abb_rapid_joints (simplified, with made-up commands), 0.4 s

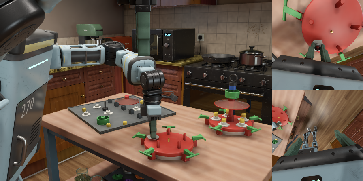R joints 140 45 -89 91 118 -115 52, 422 -266 425, 0 0 -100, 0 -100 0, 110. L joints 105 33 -103 98 88 -77 -112, 476 151 57, 1 0 -100, 5 -100 0, 20. Torso joints 489. Base. Camera 399 -795 473, 2 97 -25, 100 -2 -2
T_ROB_R: MoveAbsJ [140.4,44.8,-88.9,90.6,118.0,-115.2,52.4], v10, fine, tool0;
T_ROB_R: g_MoveTo 110.0;
T_ROB_L: MoveAbsJ [104.5,33.3,-102.7,98.4,87.7,-77.4,-112.0], v10, fine, tool0;
T_ROB_L: g_MoveTo 20.3;
Set_torso [489.1];
Set_base [0.0,0.0,0.0];

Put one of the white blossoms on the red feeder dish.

T_ROB_L: MoveAbsJ [103.8,33.2,-103.0,98.1,87.0,-76.8,-112.0], v20, fine, tool0;
T_ROB_L: g_MoveTo 16.6;
Set_base [-0.1,0.1,0.0];
